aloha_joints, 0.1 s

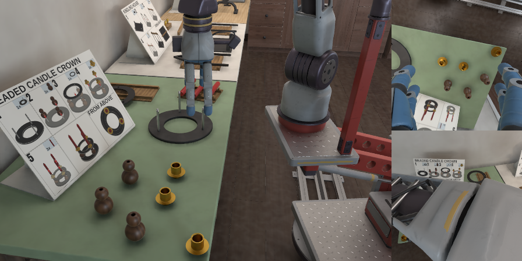R joints -39 12 99 0 69 -51, 681 310 295, 0 0 -100, 0 100 0, 126, tips 18 -74 147, 18 74 147, -18 74 147, -18 -74 147. Torso joints 355. Base. Camera 724 1045 644, -5 -85 -52, -100 5 0
[-0.685, 0.204, 1.732, -0.001, 1.205, -0.886, 1.00, 0.018, -0.074, 0.147, 0.018, 0.074, 0.147, -0.018, 0.074, 0.147, -0.018, -0.074, 0.147, 0.355, 0.000, 0.000, 0.000]

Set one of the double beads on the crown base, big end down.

[-0.684, 0.204, 1.732, 0.000, 1.206, -0.887, 1.00, 0.018, -0.074, 0.147, 0.018, 0.074, 0.147, -0.018, 0.074, 0.147, -0.018, -0.074, 0.147, 0.355, 0.000, 0.003, -0.002]
